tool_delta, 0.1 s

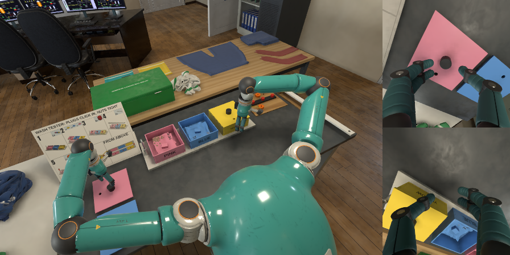R 194 707 687, 0 100 -1, -46 -1 -89, 44, tips 0 -31 145, 12 30 147, -12 30 146. L -452 764 448, 0 100 0, 83 0 -56, 48, tips 0 33 146, 12 -32 147, -12 -32 147. Base. Camera 850, -6 71 70, 100 9 0

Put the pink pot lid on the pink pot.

R500500500500500500501t500500500i500501500m500501500 L500500501501500501499t500500500i500500500m500500500
